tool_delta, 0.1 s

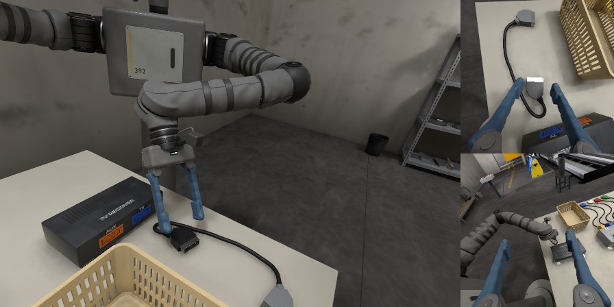R -269 -44 611, 74 51 -45, -58 13 -81, 124. L -56 366 400, 31 85 -43, -77 -4 -64, 62. Camera 431, 6 44 89, 99 -13 0

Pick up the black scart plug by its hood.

R500500500500500500500 L488500508511500492500
